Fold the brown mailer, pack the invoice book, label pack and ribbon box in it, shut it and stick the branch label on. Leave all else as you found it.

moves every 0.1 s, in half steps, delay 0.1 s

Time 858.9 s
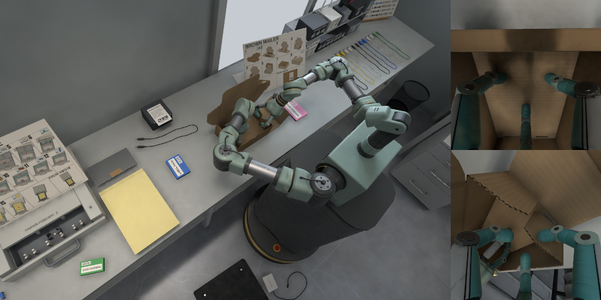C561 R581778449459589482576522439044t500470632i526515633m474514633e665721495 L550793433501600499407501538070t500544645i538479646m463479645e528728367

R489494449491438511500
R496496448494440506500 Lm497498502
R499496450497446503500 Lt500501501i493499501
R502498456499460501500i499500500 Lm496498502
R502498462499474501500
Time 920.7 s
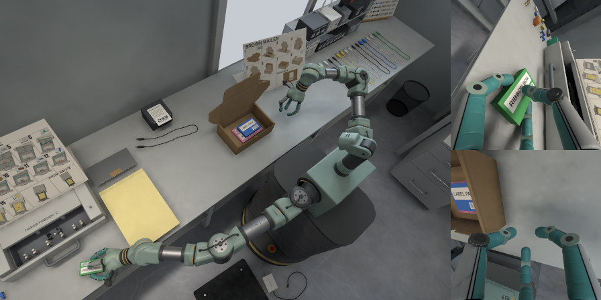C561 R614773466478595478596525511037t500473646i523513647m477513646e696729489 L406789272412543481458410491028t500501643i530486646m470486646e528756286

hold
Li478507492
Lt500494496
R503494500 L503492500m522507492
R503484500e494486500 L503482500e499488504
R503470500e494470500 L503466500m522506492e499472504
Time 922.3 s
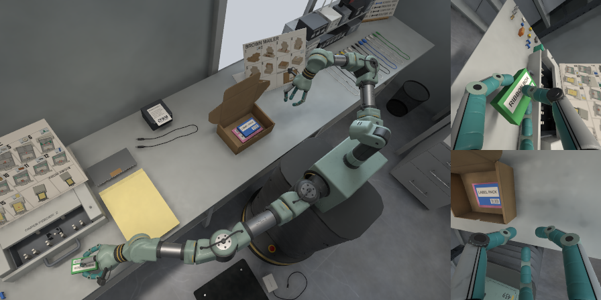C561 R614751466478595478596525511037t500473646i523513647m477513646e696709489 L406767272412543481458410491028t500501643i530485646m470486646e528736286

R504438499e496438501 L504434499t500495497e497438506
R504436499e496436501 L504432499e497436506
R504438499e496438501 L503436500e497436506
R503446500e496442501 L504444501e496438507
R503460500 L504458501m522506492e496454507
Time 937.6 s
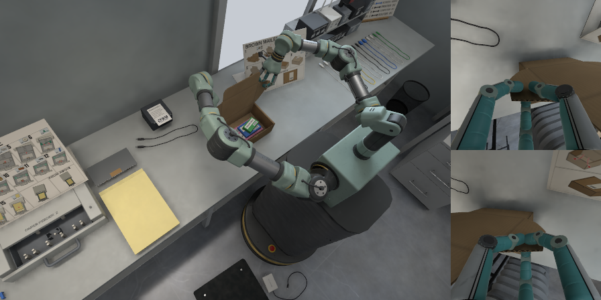C561 R577747484478595479596525513000t500491641i506501640m492504641e660696485 L515747435526595517534475591012t500514645i513493644m489493644e523686357

R504496499 Lt500478488i475515482m525515481
Rt500516490i478491484m525486480 Lt500481488i477513483m524514481
Ri478490483m524486481 Lt500488493i487504493m518511487
Li486506491m518512487
Rm525486480 Lt500488493m519512486
Lt500487492i484507489m520513485
Lt500486492i483507489
Lt500485492i483508488m521513484
Lt500485491i482508487m522513483
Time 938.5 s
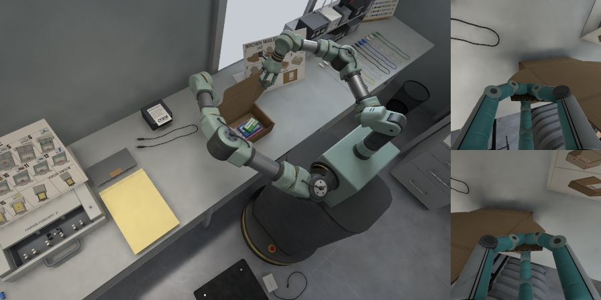C561 R577747484478595479596525513000t500491641i506500640m492504642e660696485 L515747435526595517534475591000t500508643i506499641m492495643e523686357

R504498499499504501500 L504496496500496500500t500484490i480509485m523514482
R509496492500520500500 L509496492500480500500t500483489m524515481
R513496485500540500500 L516496485499460501500i479509484
R517496478501556499500 L520496480500444503500t500482489i478510483m525515480
R517496475501564499500t500517489m525487479 L524496479500434503500
R516496473501568499500i477491482 L526496481500432503500t500480487i477509481m525516479
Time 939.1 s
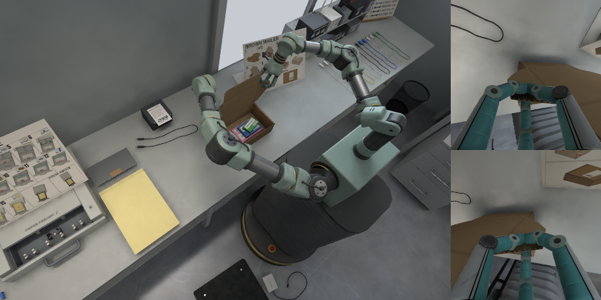C561 R579747482475595483597524494000t500491641i506500640m493504642e663696486 L517747433522595521516475596000t500508643i506499641m493495643e522685353

R513496473500570500500t500518489i476491481 L526496483499430501500i475510480m525517478
R509496472500570500500m524485479 L527496488499430501500t500480486i474510479m525518477
R507496470500570500500i475490481 L528496489499430501500m524519478e506480480
R503496469501570499500m523483480 L531494492500430500500e510474487
R502496467501570499500t500517489i474490480 L534494495500430500500m523519478
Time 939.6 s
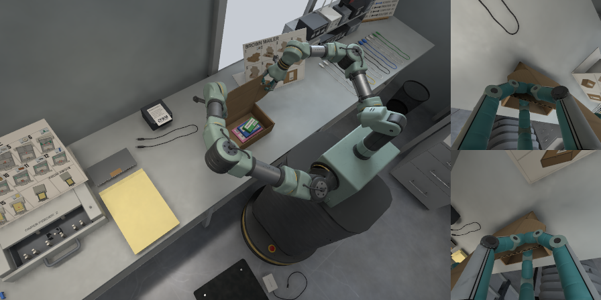C561 R581747479471596495587524456000t500493641i507500641m495506641e668695487 L520747430511596527477476594000t500507643i507500641m495493643e521682344

R498496466501568499500 L535494496499430501500i473509479
R495496466501568499500i473490479 L537494501499430501500m522520478e506490511
R492498469501568499500t500518488m523483479 L535496502499430501500i473509478
R491498470501570499500 L534496506500430503500
R488498470501570499500 L532496508500432503500
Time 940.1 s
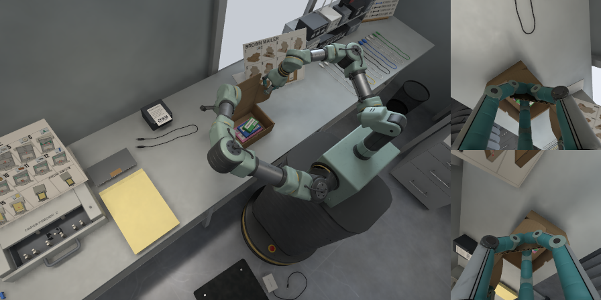C561 R581747474473596509559524423000t500492642i506500641m494505642e665692486 L525747429498596528438476575000t500507643i507499641m494494643e523678343

R486498472501570499500 L531496509500432503500
R485498473501568499500 L531496512499432501500
R483498474501568499500 L530496513499430501500
R482498476503568497500i476490480 L528496515497430503500
R481498477503570497500 L525496517497430503500
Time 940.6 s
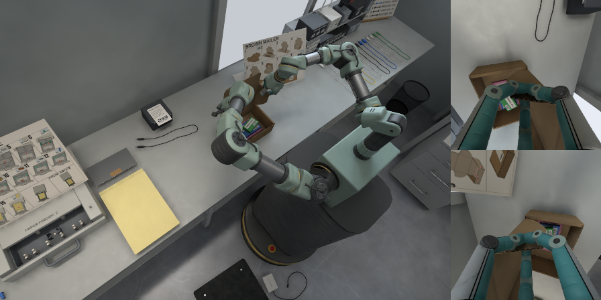C561 R578746470480596520520524405000t500492642i506500641m494505642e656689482 L530747430485596524412476541000t500507643i506500641m494495643e526674349

R479500478503570497500 L524498519497430503500i473508478m522520479
R478500483501570499500 L524498522499430501500e533480571
R476500484501568499500 L522498523500430503500
R478500486501566499500t500517489i477491483m522484481 L521498522500434503500t500482488i475507481m520519482
R485500490501548499500t500515491i479492486m519486484 L514498514499450501500t500487492i480503487m513516488
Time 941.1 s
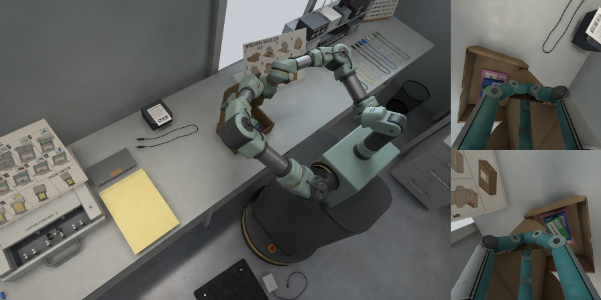C561 R574746467494596528473525407000t500492642i506500641m494504642e645687475 L534747434475596512403475494000t500507643i506500641m494495643e531670360

R493500493t500511494i485494490m515489489 L508498506499472501500t500492495i486502492m510509493
R506498497500498500500t500504498i495498497m506496497 L500498494500502500500t500497499i495501498m503504498
R514500500500474500500t500500499i500500499m501500500 L494498489500526500500t500500499i501500500m501500500
R521500505499454501500t500499500i501501500m499501500 L489498483500544500500t500501500i501499500m499499500
R524500510497446500500t500502499i499501499m501500499 L486498480500554500500t500499499i499500499m501501499
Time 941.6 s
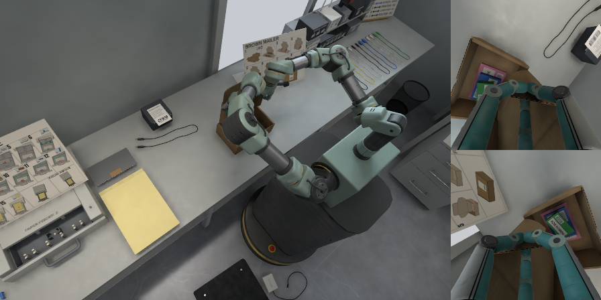C561 R574746466496596529464526410002t500489643i508499642m492505643e641687472 L534746434473596510404475485002t500510644i508500642m493494644e533669364

R527498513497444500500t500501499i500501499m500500499 L483496480501556499500t500500499i500499499m499500499
R525494514500444500500t500498499i502503499m498502499 L482494481501556499500t500502500i502497500m497499500
R524490516499444501500t500491502i510510503m489506502 L482488484501554499500t500511501i511490503m488495501
R521484519499446501500t500489502i514513504m486507503 L482484484501554499500t500512502i515487505m485494503
R520476520499446501500t500490503i515514505m488506504 L480476486501554499500t500511502i516485505m489495503
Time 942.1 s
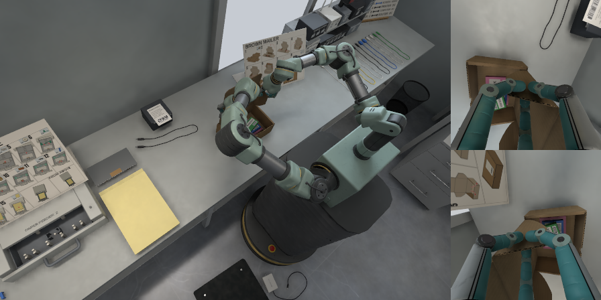C561 R577746469486596525498525403014t500484644i513504642m487508643e651687478 L531746431479596519405476520015t500516645i514495643m487491644e529671354

R520470520499448501500t500494502i512512504m494503502 L479470487501554499500i513487504m495498502
R517462520500446503500t500497501i509510503 L479460490500554500500t500503501
R517454520499446501500t500498501i501503502m500500501 L479452493500552500500i501499501
R514444520499448501500i496497500 L482444493500552500500i495504499
R512440519499454501500i494494499 L483442494501548499500i494505499
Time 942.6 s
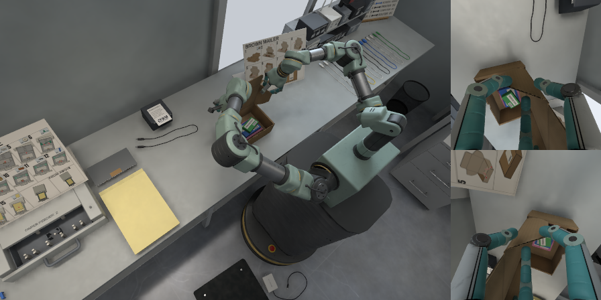C561 R580741472479596518528524407039t500476646i528518648m479513646e660686482 L527741430487596525416476548039t500524646i529481648m479488646e526673346

R510452513500466503500 L489452494501534499500i494505499
R508470506
L500486497500508500500
hold
hold
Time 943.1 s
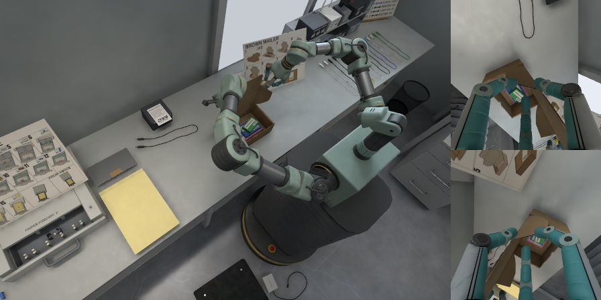C561 R581733474474596513547524415034t500475647i522513647m479513647e665683482 L525733429493596527428476565033t500524646i522488646m479488646e526673342

hold
R527498471492514497500t500496500i503502500m496502500 L503460503503506500500t500505500i504498500m496498500
R553498443483528497500t500495500i504502500m495502500 L503426506506514500500i505497500m495497500e516474499
R575500416476542495500 L503408511514532497500t500505500
R578506405473548498500 L505416514521550496500t500502500
R556528403472552497500m499501500 L504434518528564495500
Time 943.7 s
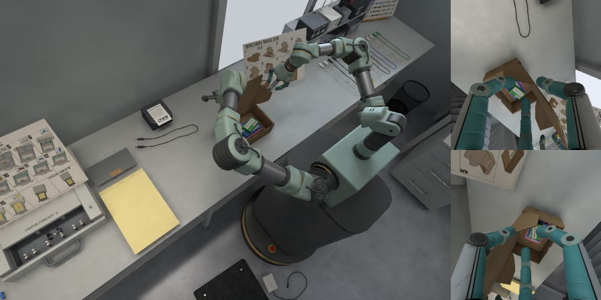C561 R586733468476597510539519410042t500471647i525514647m475514647e667683483 L524726430495595530432475569042t500529647i525485646m475485646e527670341

R525552408469552497500 L503446523531572495500
R491574416468552495500 L502456528533574493500
R470588423469550497500 L508464531533576493500
R459594426469550497500 L515470536533576493500
R456596429472550497500 L522478537533576493500
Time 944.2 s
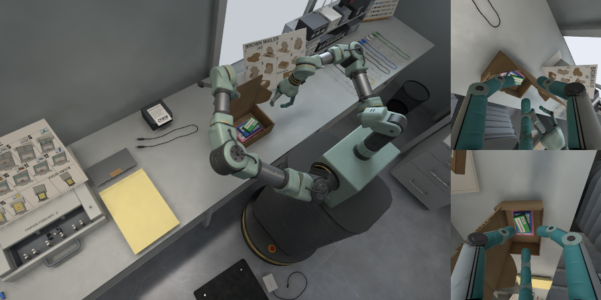C561 R591743451480598498507500400044t500470647i526515647m474515647e664692485 L526716435516588545465463586044t500530647i526485646m474485647e524675339

R453596429472550497500 L529486541533574493500
R453596431473548498500 L535494544533574493500
R458602440476542498500 L539506549533570493500
R467606449480534500500 L543518550528562495500
R481598466486524500500 L546530547521544496500
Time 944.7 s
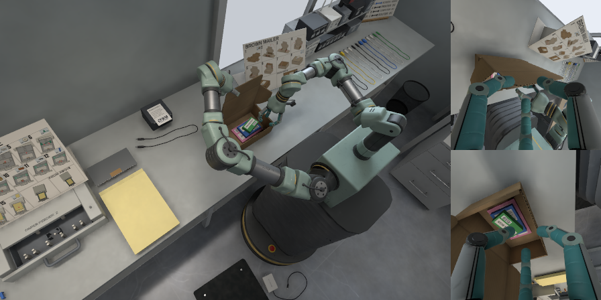C561 R582762438480597487475482405044t500470647i526515647m474515647e652710484 L531713443543577547505446584044t500530647i526485646m474485647e522683347

R492582480 L548538540
R499552490 L535530527
L524518513
hold
L506502500
